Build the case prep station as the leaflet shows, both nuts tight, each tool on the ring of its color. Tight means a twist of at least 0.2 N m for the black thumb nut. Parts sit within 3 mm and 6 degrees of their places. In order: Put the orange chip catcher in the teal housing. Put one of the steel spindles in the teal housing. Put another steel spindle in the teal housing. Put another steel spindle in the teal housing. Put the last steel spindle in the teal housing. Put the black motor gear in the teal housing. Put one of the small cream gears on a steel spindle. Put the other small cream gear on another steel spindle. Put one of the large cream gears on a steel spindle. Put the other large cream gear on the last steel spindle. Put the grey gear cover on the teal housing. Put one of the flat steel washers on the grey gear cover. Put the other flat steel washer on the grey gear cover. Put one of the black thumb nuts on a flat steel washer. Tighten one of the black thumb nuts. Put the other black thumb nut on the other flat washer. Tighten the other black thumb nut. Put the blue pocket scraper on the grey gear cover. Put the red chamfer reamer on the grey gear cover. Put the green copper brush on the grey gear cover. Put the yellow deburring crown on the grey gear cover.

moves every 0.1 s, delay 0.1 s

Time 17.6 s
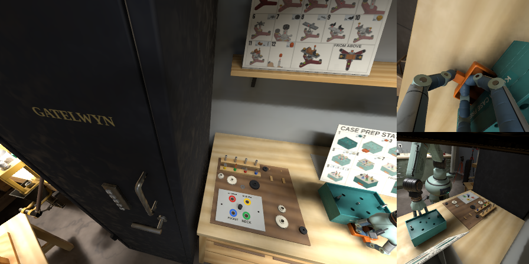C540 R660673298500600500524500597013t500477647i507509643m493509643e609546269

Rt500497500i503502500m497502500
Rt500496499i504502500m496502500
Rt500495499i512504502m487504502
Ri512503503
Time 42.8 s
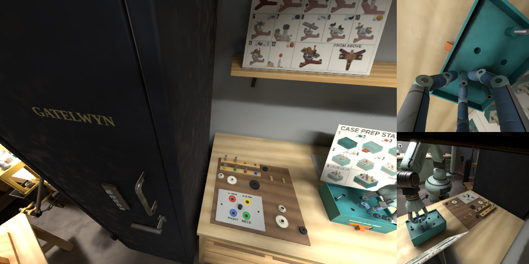C540 R672656317501600503524496597022t500481646i517510647m484510646e609549272

R492481504t500500501
R484482509
R477487514
R471492518
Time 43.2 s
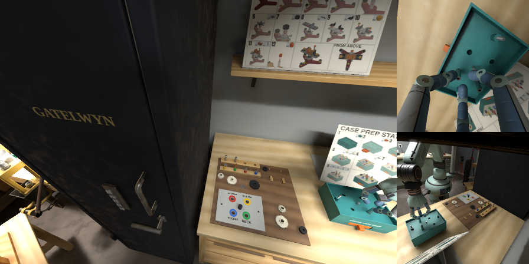C540 R667649319502600504524496597022t500481647i517510647m483510646e605545272

R466495521
R463496523
R458498525499500501500
R456499527
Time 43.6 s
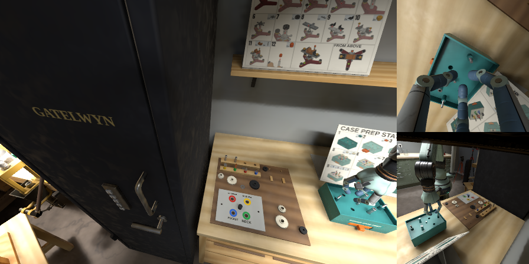C540 R652647328502600503524496597022t500481647i517510647m483510646e597540274

R455500527
R455501527
R455501527
R455501528
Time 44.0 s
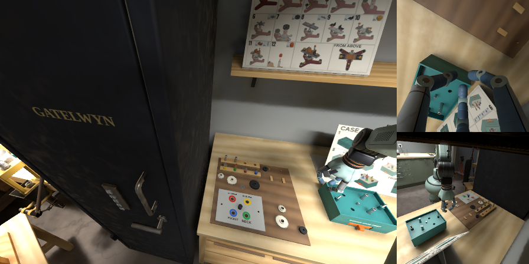C540 R632647340501600502524497597022t500481647i517510647m483510646e588538279

R455501528
R455501528499500501500
R455501527
R455501527
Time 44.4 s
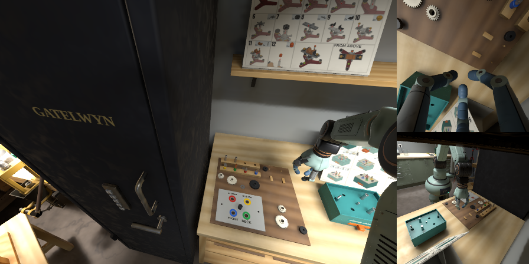C540 R612647352501600501524499597022t500481647i517510647m483510646e579538284

R455501527
R454501528
R455502528
R455501528
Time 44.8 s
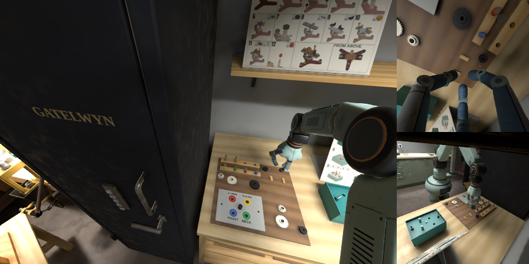C540 R589648365501600501524499597022t500481647i517510647m483510646e569542291

R455502528
R455502527
R456503527499500501500
R457504526
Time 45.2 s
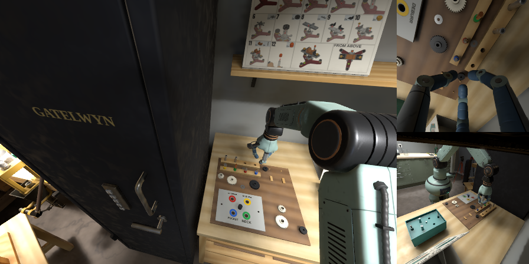C540 R572648375501600501524499597022t500481647i517510647m483510646e563546296

R462505523
R467506520
R470509519
R473513517
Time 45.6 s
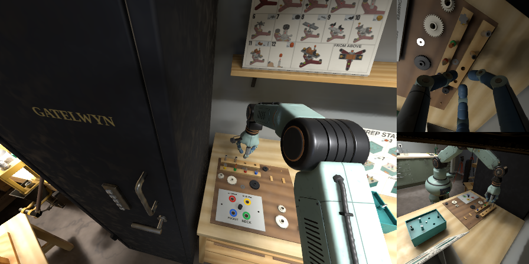C540 R556651384500600500524500597022t500481647i517510647m483510646e555554303

R482516511
R493516504
R499510501
hold
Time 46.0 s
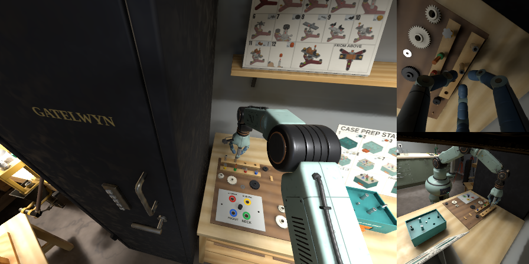C540 R549657388500600500524500597022t500481647i517510647m483510646e552561308

hold
hold
R500502499500502500500t500499500i501500500
R499505498500503500500
R498509498500503500500
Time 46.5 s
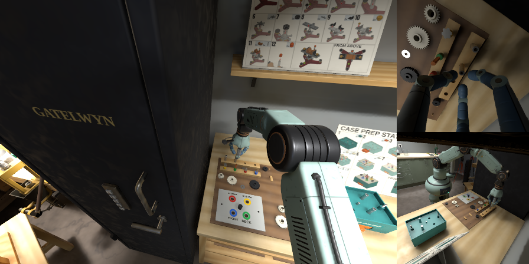C540 R549658388500600500526500597023t500480647i517510647m483510646e551561308

R498512499500502500500
R499513499500501500500
R500512499
R501508500
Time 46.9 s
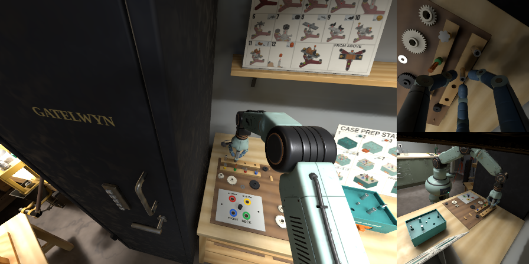C540 R549663387500600500528500596023t500480647i517510647m483510646e551563309

hold
R500500500
hold
Rt500506500i496498500m503498501
hold
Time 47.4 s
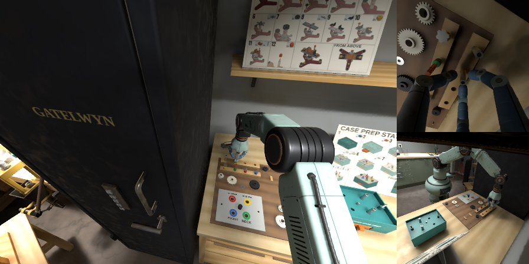C540 R549664387500600500528500596023t500480647i517510647m483510646e551564309

Rt500506500i495498500m504498500
Rt500506500i495497500m505497500
Rt500506500i495497500m505497500
Rt500506500i495497500m505497500
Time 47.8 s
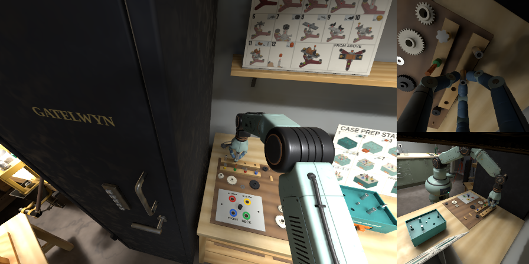C540 R549664387500600500528500596012t500487647i513508647m487508647e551564309

Rt500502499i499499499m502499499
Rt500506496i493496495m508496495
Rt500511493i487492491m514492491
Rt500514492i483490489m517490489
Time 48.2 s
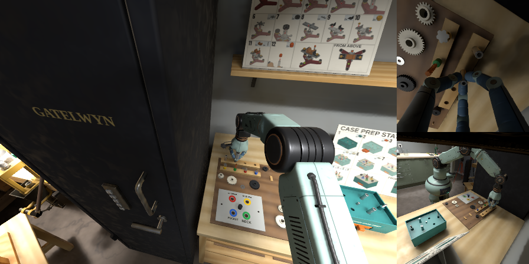C540 R549664387500600500528500596007t500490647i511506646m490506647e551563309

R500499500t500513493
R500493500
R500487500
R503484499i484492490
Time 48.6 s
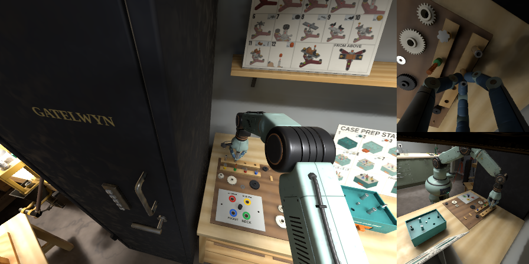C540 R549662387500600500528500596005t500491646i510505646m490506647e551562308

R507484497
R516484492
R525486487
R531488485
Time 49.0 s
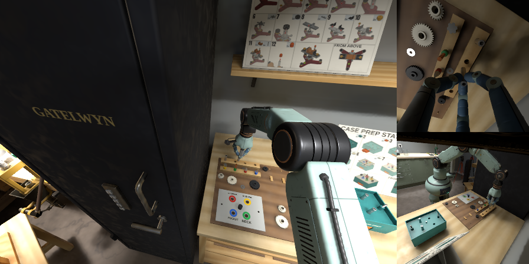C540 R554656385500600500528500596005t500491646i510506646m490506647e553558306

R535491483
R539492481
R543492479
R546492478500499500500
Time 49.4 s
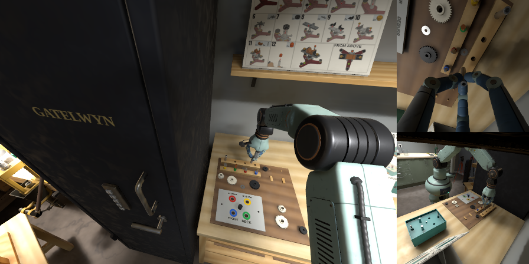C540 R572651376500600500528500596005t500491646i510506646m490506647e562549299

R547493477
R546494477499499499500
R547495477499499499500
R546495478
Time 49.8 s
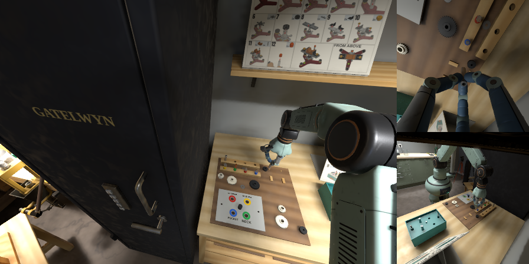C540 R590649368500600500527500596005t500491646i510506646m490506647e569545295

R547494478
R546495478
R547495477500499500500
R547495477
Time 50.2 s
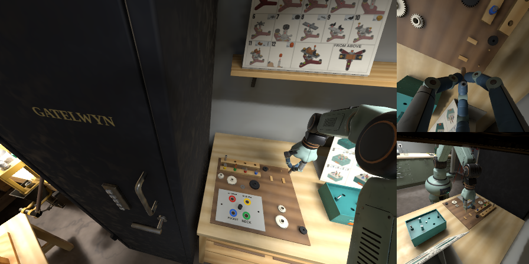C540 R611647358500600500526500596005t500491646i510506646m490506647e578543289

R547495477t500511494m517490489
R547495477499499499500
R546495478
R545497478
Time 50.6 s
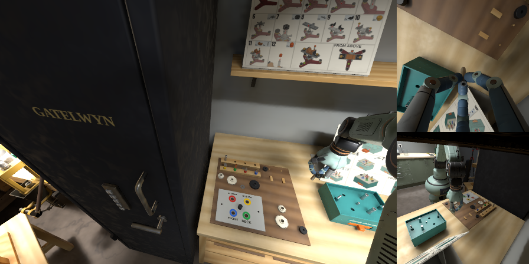C540 R632644349500600500525500597005t500491646i510506646m490506647e587543285

R544498478
R539500481500499500500
R534501484
R530505486
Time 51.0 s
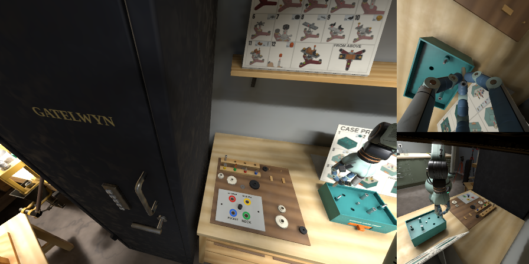C540 R650644340499600500524500597005t500491646i510506646m490506647e596545282

R528509487
R519513491
R508514496
R501510499
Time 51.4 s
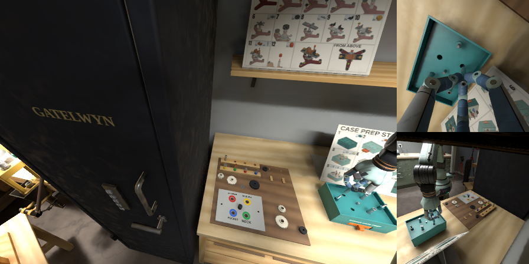C540 R660649336499600500524500597005t500491646i510506646m490506647e603551281

hold
hold
Ri484493491m518491489
R500500500500500499500
R499500499502500498500
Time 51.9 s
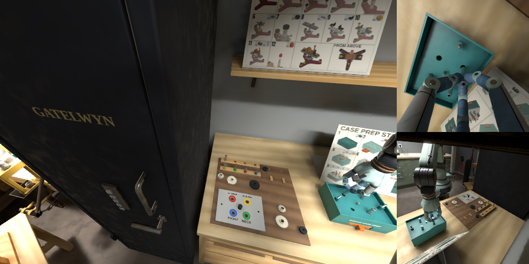C540 R660650335500600500524500597005t500491646i510506646m490506647e603551281

R498500498503500497500
R498502498502500498500
R499505499501500499500
R500505501
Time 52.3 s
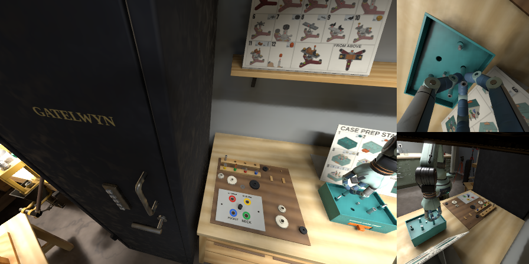C540 R660651335503600503524496597005t500491646i510506646m490506647e602548280

R500504500
R500504500
R500505500
R500506500
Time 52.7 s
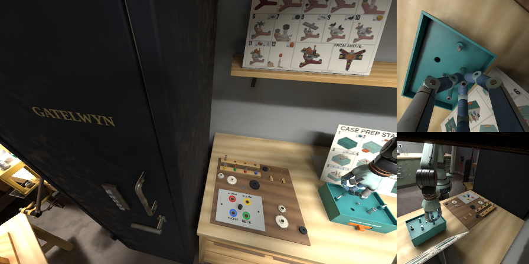C540 R660653335503600503524496597005t500491646i510506646m490506647e602549280

R500507500
R500508500
R500508500
R500505500
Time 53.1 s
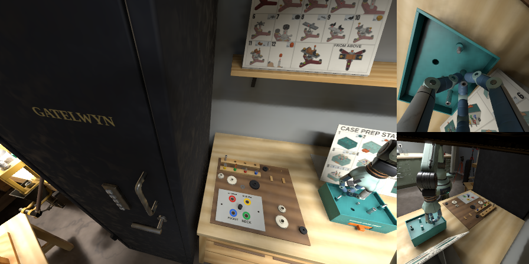C540 R660656335503600503524496597005t500491646i510506646m490506647e603550281

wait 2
Rt500506498i492496496m509495495
Rt500499500i499500500m501500500
Rt500498500i502501500m498501500
Rt500496500i503502500m497502500
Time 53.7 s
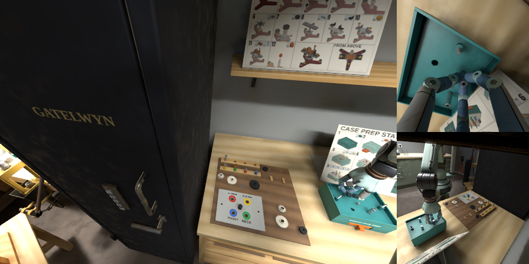C540 R660657335503600503524496597008t500490647i511507647m489507647e603551281

Rt500492499i506504499m494503499
Rt500492500i506504500m494503500
Rt500495500i503502500m496502500
Rm499501500
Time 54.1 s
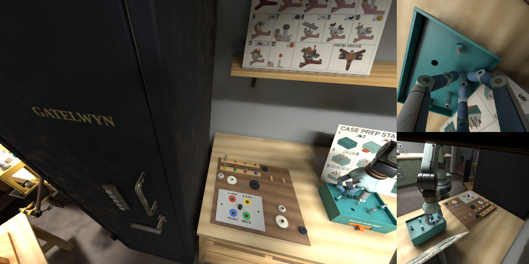C540 R660657335503600503524496597022t500481646i517510646m483510647e603551281

R500496500
R500488500
R495482502
R486481506
